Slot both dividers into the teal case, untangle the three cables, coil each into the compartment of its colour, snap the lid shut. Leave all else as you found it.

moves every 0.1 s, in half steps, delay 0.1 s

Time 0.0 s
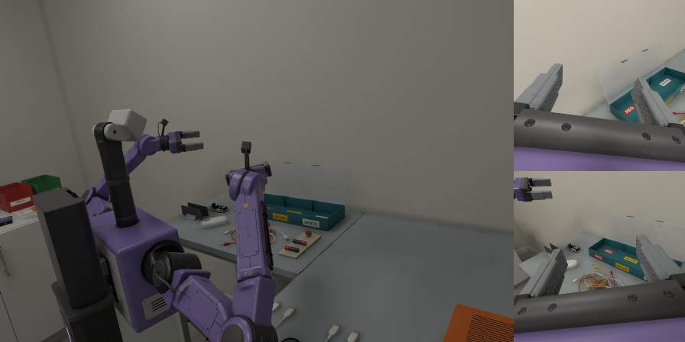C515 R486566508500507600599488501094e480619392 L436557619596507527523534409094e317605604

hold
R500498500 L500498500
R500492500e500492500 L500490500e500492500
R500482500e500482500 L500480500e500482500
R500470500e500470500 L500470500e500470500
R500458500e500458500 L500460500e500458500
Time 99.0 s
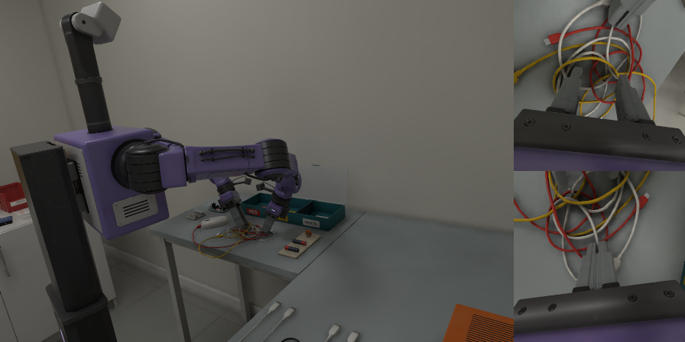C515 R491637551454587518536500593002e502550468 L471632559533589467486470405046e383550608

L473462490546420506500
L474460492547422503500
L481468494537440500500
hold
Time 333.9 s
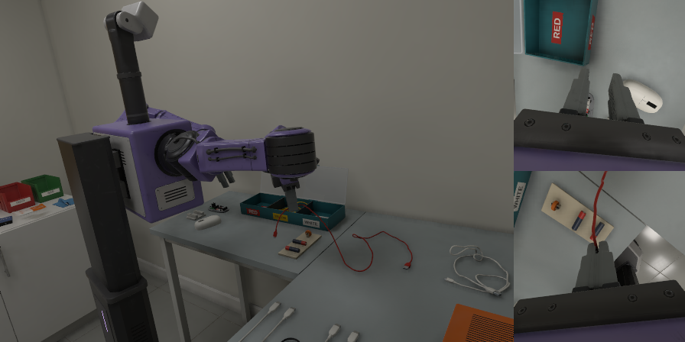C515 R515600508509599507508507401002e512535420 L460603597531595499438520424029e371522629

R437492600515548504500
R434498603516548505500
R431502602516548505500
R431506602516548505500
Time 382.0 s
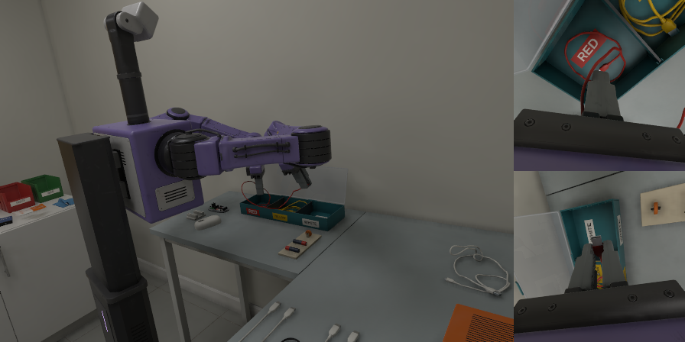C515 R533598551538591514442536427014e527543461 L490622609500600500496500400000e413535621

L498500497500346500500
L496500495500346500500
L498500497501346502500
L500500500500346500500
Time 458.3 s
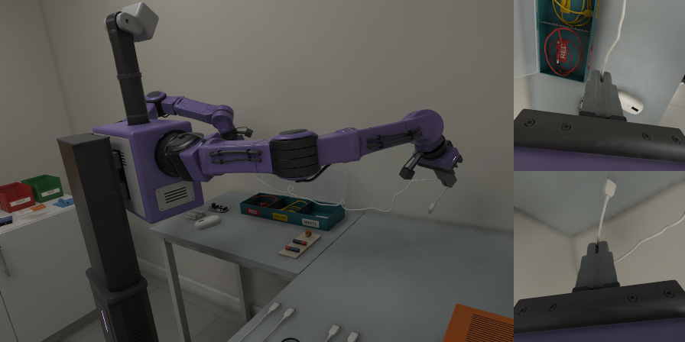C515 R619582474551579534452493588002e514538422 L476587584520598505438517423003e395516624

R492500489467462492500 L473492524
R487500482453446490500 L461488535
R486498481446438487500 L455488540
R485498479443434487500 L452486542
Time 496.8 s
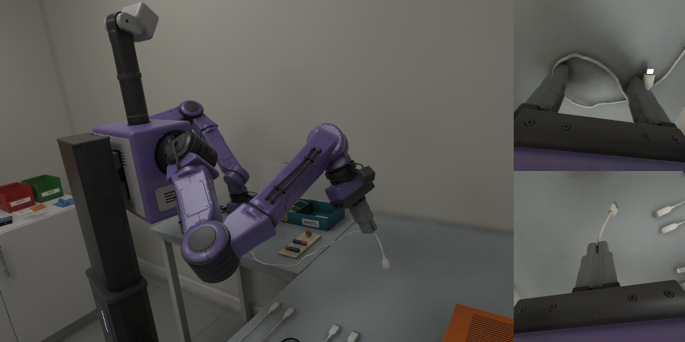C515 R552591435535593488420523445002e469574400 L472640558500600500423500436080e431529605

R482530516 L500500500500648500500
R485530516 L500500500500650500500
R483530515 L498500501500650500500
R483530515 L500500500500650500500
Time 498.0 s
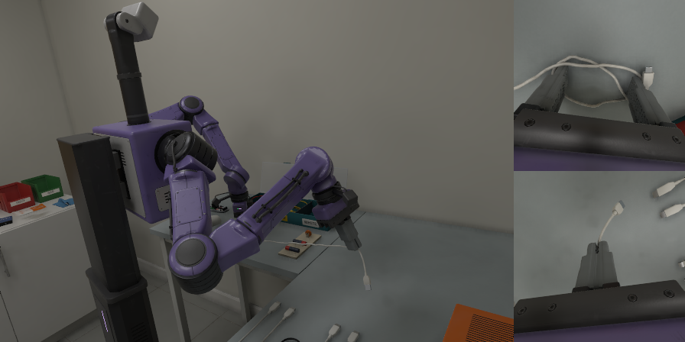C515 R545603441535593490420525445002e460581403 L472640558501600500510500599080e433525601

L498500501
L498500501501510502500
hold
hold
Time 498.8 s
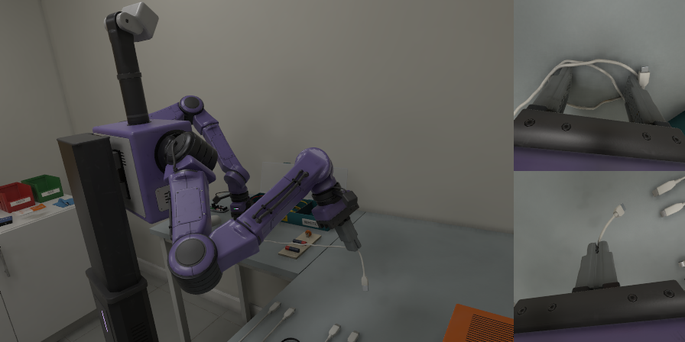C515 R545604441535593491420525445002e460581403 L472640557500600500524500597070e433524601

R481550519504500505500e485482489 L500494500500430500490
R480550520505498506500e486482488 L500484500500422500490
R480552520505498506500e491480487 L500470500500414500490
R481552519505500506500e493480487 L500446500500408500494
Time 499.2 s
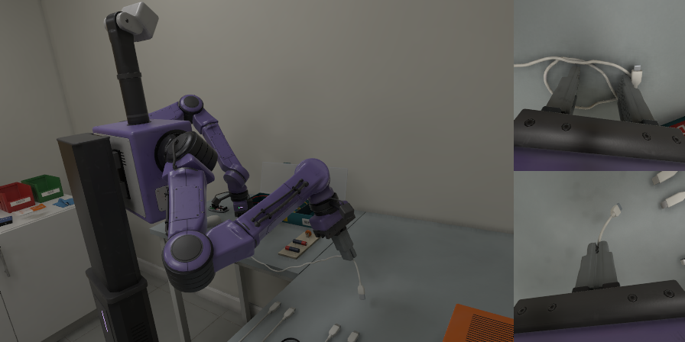C515 R542612444533594492419523446002e458578401 L472639558500600500487500599050e433524601

R482548520505500504500e495480489 L500426500500400500460
R486536515e497484492 L500416500500386500460
Re496490495 L498420501500372500484
R495508504501500502500 L498442501500362500500
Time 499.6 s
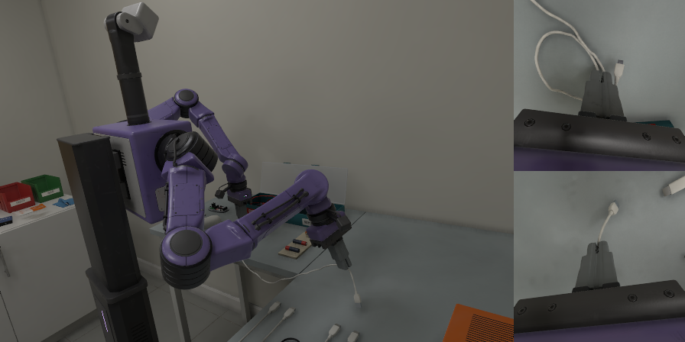C515 R540619447531595494419523446002e457575399 L472628558500600500437500578001e429518602

R498502501 L497466502500356500500
L498486501500354500500
L500496503500352500500
L498500501500352500500e500496497
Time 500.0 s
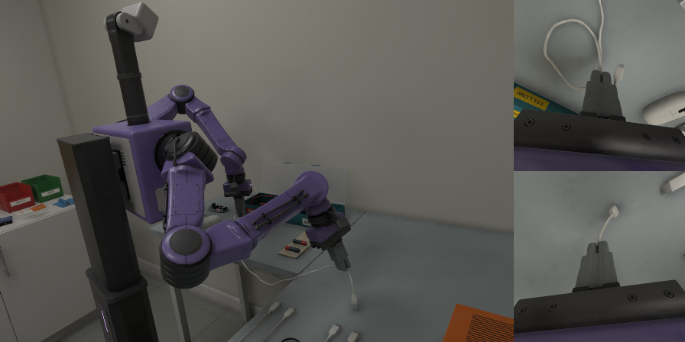C515 R540620447530595495419523446002e457575399 L472623558500600500401500513001e426514603

L498500501500352500500
L498500501500352500500
L498500501500352500500
L500500503499352498500e498498501
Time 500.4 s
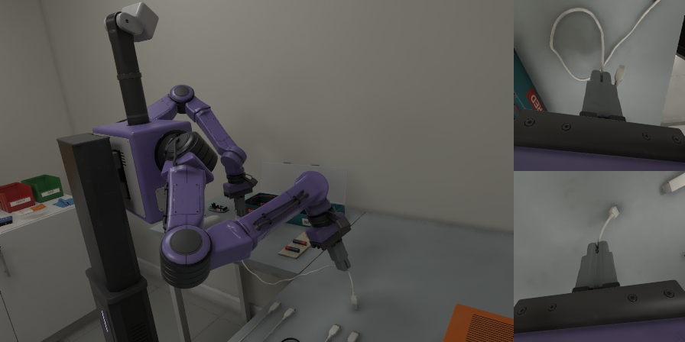C515 R540620447530595495419522446002e457574399 L471623558500600500421500438001e426513603

L500500503499352498500
L498500504500352500500
L497500502500352500500
L497500502500352500500e501496494
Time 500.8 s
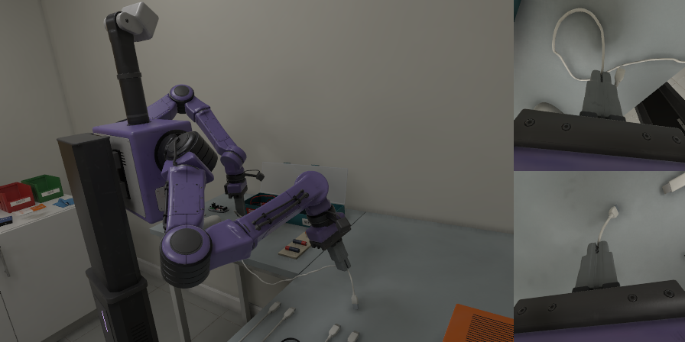C515 R540620447530595495419522446002e457574399 L471623558500600500488500401001e426513604

L498500501500352500500
L498500501500352500500
L498500501500352500500
L498500501500352500500
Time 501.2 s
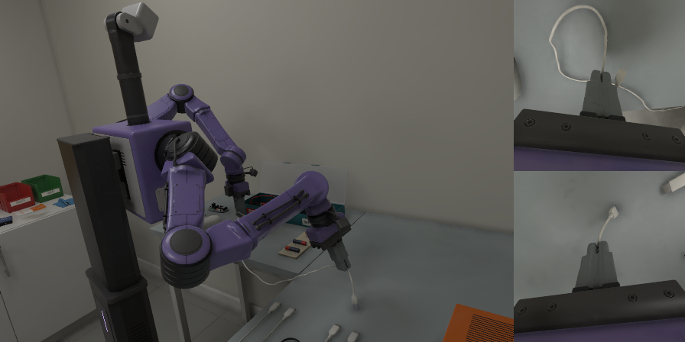C515 R540620447530595495419522446002e457575399 L471623559500600500562500422001e426513603

L498500501500352500500e500494497
L498500501500352500500
L498498501500352500500
L498500501500352500500
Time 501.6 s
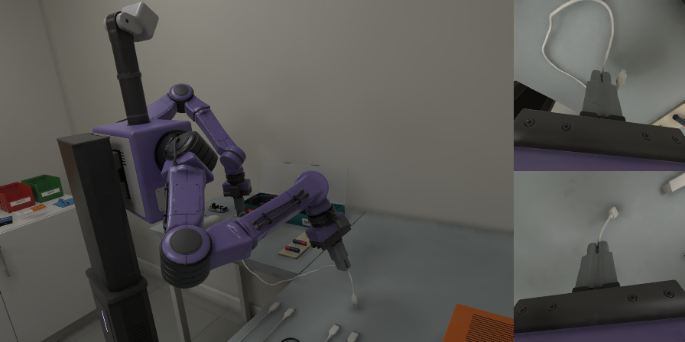C515 R540620447530595494419522446002e457574399 L471623559500600500599500489001e426512603

L498500501500360500500
L498500501500396500500e499496498
L498500501500438500500
hold
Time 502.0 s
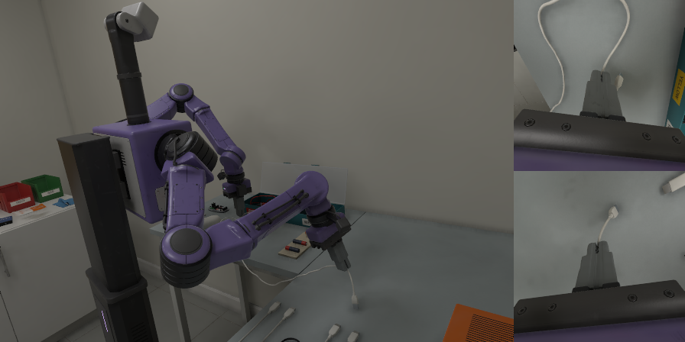C515 R540620447530595494419522446002e457574399 L471623559500600500584500554001e426512603

hold
hold
hold
hold
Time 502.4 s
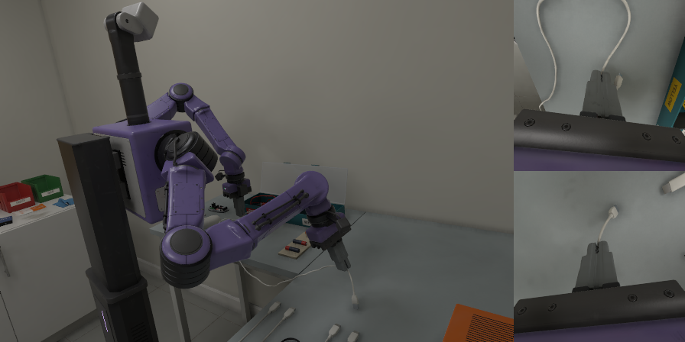C515 R540620447530595495419522446002e457574399 L471623559500600500580500561001e426512603

hold
L492506489
L485512479
L478518469
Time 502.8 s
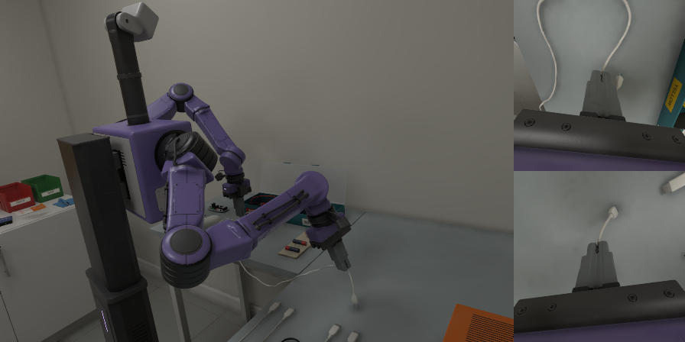C515 R540620447530595495419522446002e457574399 L470623558500600500580500561001e426512603

L478520466
L483514473
hold
hold
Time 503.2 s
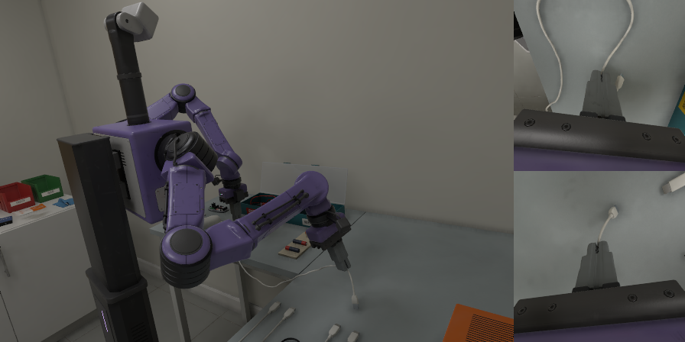C515 R540620447530595495419522446002e457574399 L467626554500600500580500560001e428513601

hold
hold
hold
hold
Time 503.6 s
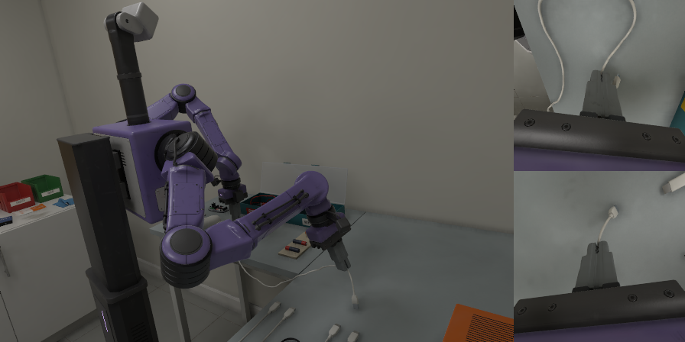C515 R540620447530595495419522446002e457574399 L467626553500600500580500560001e429513600

L519512513500496500500
L539522526500492500500
L560536538500488500500
L569542544500488500500
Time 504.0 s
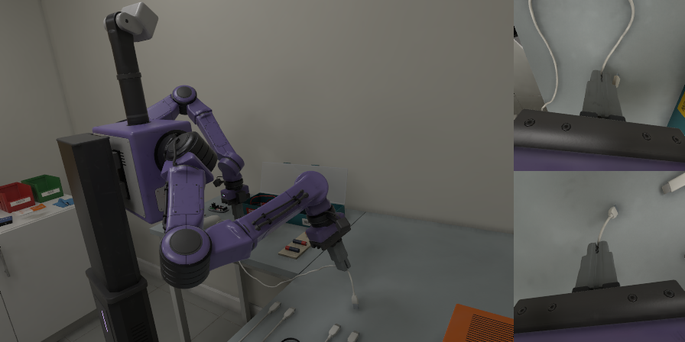C515 R540620447530595495419523446002e457574399 L470628555500600500578500562001e429514601

L557546538500490500500
L543546528e519542496
L526548518e519534491
L517546513
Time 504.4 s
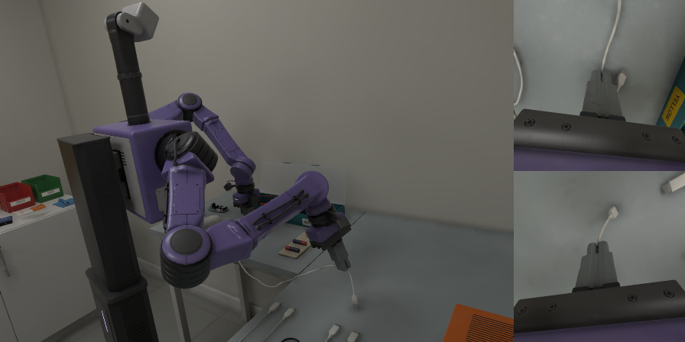C515 R540620447530595495419522446002e457574399 L479635561499600500575500566001e432522601

L509534509
L504520505500500500515
hold
hold
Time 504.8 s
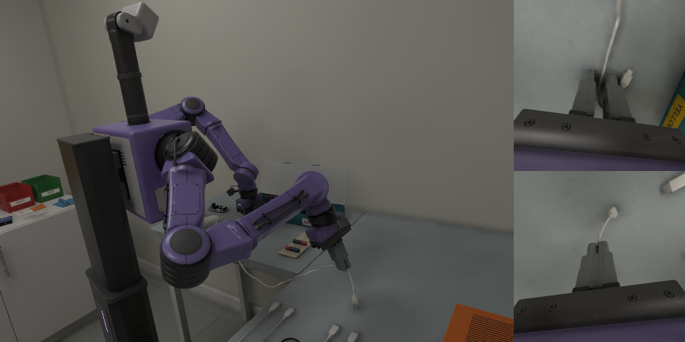C515 R540620447530595495419522446002e457574399 L480640562500600500575500566016e434526600

hold
hold
hold
R503502498 L495502494500502500532
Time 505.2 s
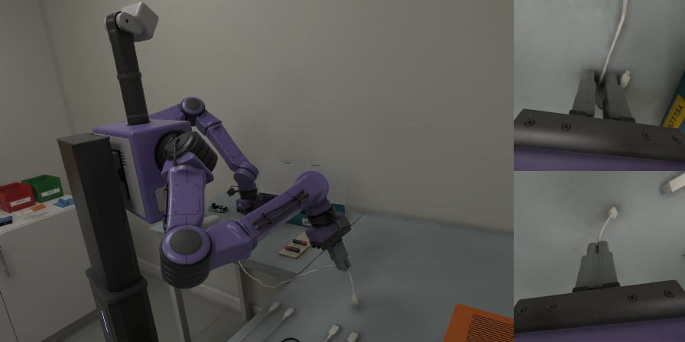C515 R540620447530595495419522446002e457574399 L480640562500600500575500566016e434526600

R506504495e504492495 L489504488499504498540
R509504491e505486494 L481504481499510498540
R510504490e509482491 L476502478500516500528
R510504490e507482493 L472500476500530500500
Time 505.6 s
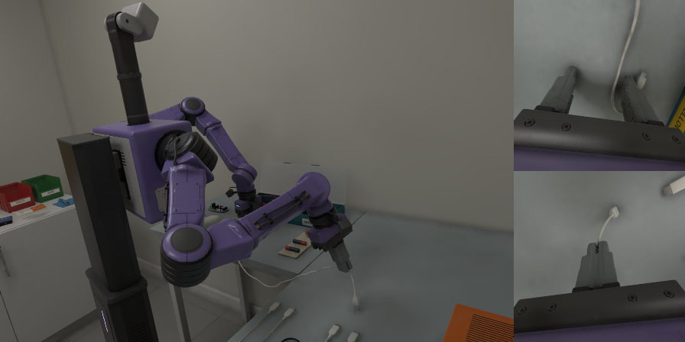C515 R541620446530595494419522446002e458574398 L479641560500600500577500564075e434526600

R510506493e510482493 L472500476500548500500
R510506493 L480498482500580500500
R510506493 L486500491500610500500
R510506490 L492500499500632500500
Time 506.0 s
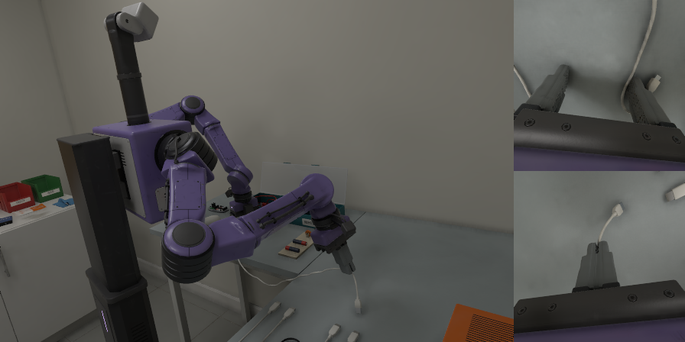C515 R542621445530595495419522446002e459571397 L475641557500600500592500539080e435524599

R510506490 L493500500500642500500e500494497
R510506490497500500500 L494500502500644500500
R510506493 L494500502500646500500
R510506493 L496500501500646500500
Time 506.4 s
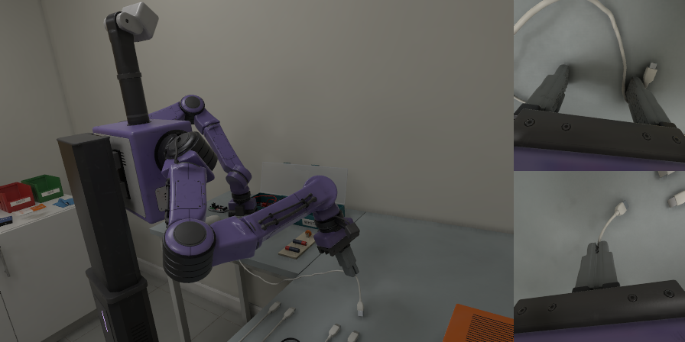C515 R544622443530595494419522446002e459571397 L474641557500600500594500467080e435524598

R510504493 L496500501500648500500
R511504492 L496500501500648500500e500494497
R510504490 L494500502500646500500
L495500504500646500500
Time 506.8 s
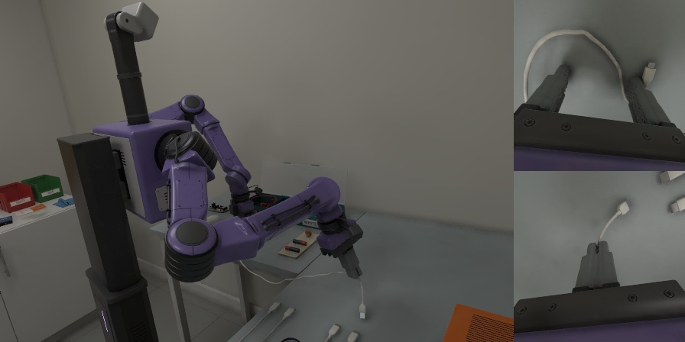C515 R545623442530595493419522446002e460571397 L473641557500600500543500410080e435524599

L495500504500646500500
L495500504500648500500
R500500500 L494500502500648500500e499492496
L496500501500648500500
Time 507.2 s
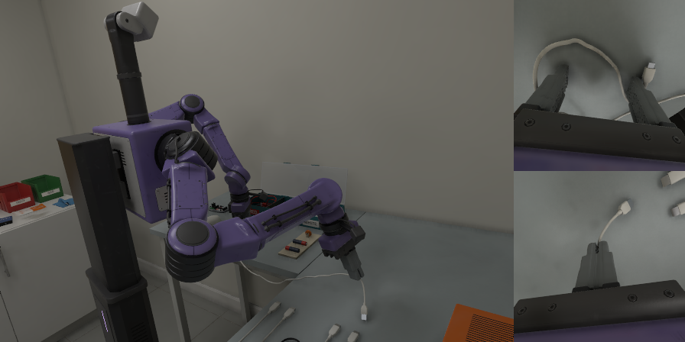C515 R546623441530595493419522446002e460571397 L472641557500600500467500406080e434523599

L497500500500646500500
L500498500500646500500
L500500500500646500500
L500500500500648500500e502496496
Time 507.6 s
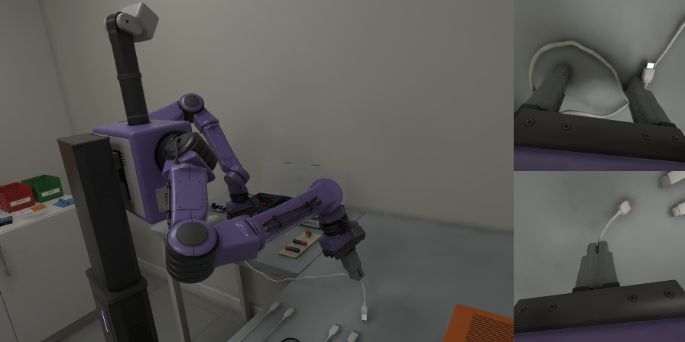C515 R546623441530595493419522446002e460571397 L472641557500600500410500457080e434522598

L500500500500648500500
L500500500500648500500
L500500500500646500500
L500500500500646500500
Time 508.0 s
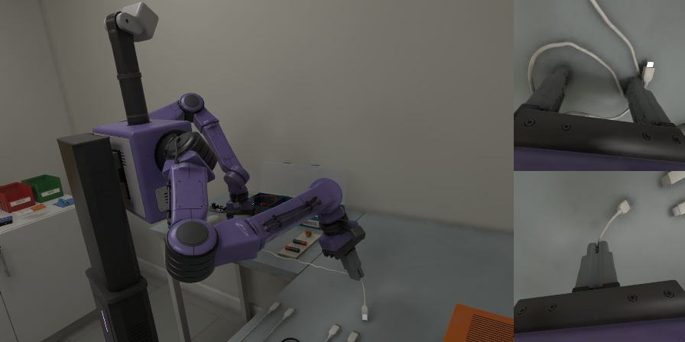C515 R546623441530595493419522446002e461571397 L472641557500600500406500534079e435522598

L498500501500646500500e500498497
L498500501500648500500
L498500501501648502500
L500500500500648500500
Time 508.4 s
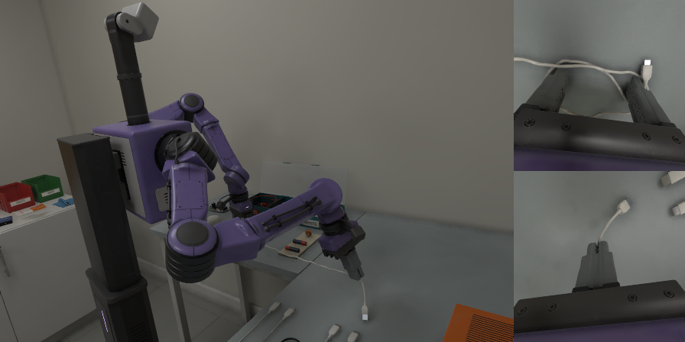C515 R546623441530595493419522446002e460571397 L472641557500600500457500590080e434522598

L500500500500640500500
L498500501500604500500e502496496
hold
hold
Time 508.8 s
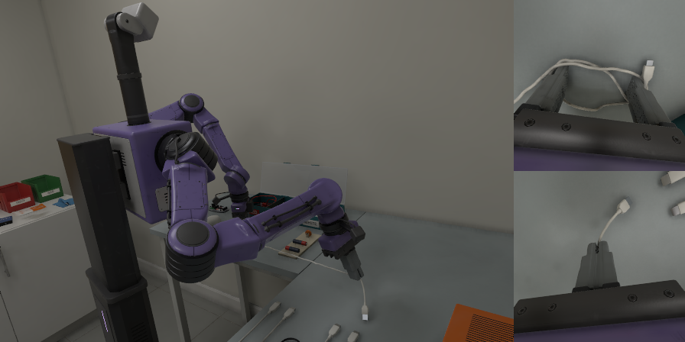C515 R546623442530595494419522446002e460571397 L472641557500600499523501597080e434522598

hold
hold
hold
hold
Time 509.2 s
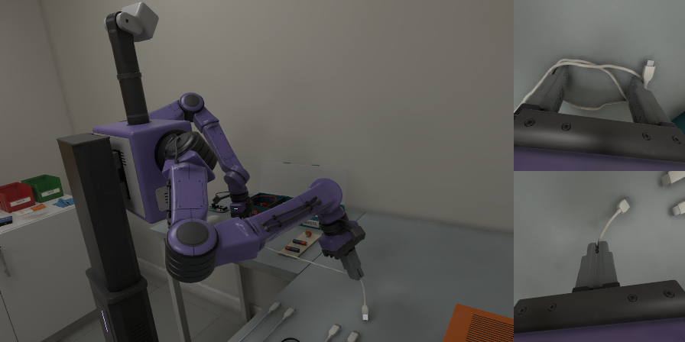C515 R546623442530595494419522446002e460571397 L472641557500600499530500595080e435522598

hold
hold
R494504505 L500500503500486500496
R487508512 L499500506500466500490
R479514518 L499500508500436500500
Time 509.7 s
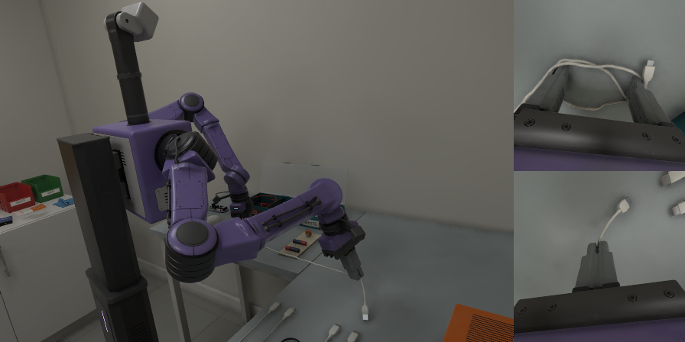C515 R546623442530595494419522446002e460571397 L472641557500600499529500596076e435522598

R475514520 L495500511500410500494
R481512514 L494500512500386500500
L488500511500372500494
L484500509500366500500e494492505
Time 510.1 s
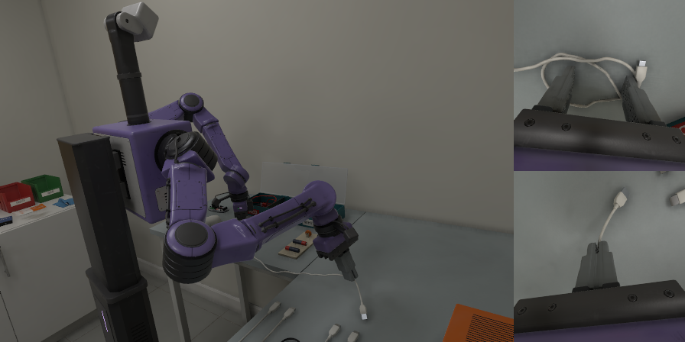C515 R543625444530595493419522446002e459571397 L472641559500600500488500599064e434522599

L480500507500370500500
L480500502500384500500
L483500500500404500500
L489498498500434500500
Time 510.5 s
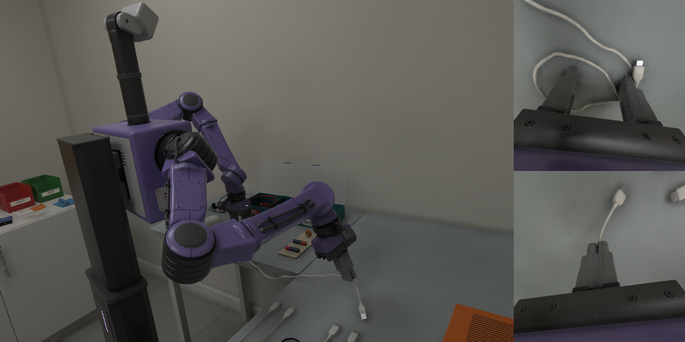C515 R542626445530595493419522446002e459571397 L469641560500600500428500569058e433521600

hold
hold
hold
L498500501
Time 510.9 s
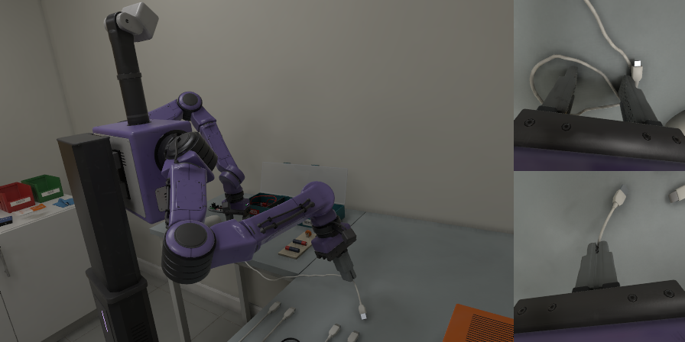C515 R542626445530595493419522446002e459571397 L468640560500600500411500546058e432521600

hold
L500500500500506500503
L504500502498530501500
L508500504498562501507
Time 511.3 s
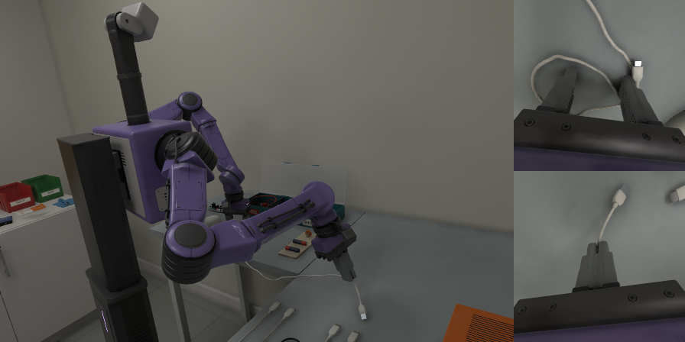C515 R542626445530595493419522446002e459571397 L467640560500600500411500546061e432521600

L514500502498596501500
L519500499500620500509e509504489
L519500491500634500500e513502483
L518500487500642500500
